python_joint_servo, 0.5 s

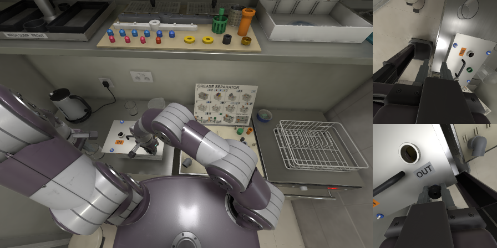R joints -57 44 25 74 0 37 78, 317 199 182, 0 -1 -100, -36 -93 0, 31. L joints 53 -9 26 121 1 41 37, 221 399 357, 1 0 -100, 100 0 1, 32. Torso joints 940. Base. Camera 14 5 903, 55 1 -83, 3 -100 0
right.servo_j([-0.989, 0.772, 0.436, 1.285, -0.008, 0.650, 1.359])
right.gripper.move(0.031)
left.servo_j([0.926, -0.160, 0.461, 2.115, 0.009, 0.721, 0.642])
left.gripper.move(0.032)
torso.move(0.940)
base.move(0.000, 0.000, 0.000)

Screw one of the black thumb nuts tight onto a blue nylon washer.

right.servo_j([-0.990, 0.773, 0.437, 1.286, -0.002, 0.650, 1.762])
right.gripper.move(0.001)
left.servo_j([0.929, -0.159, 0.461, 2.114, 0.010, 0.722, 0.639])
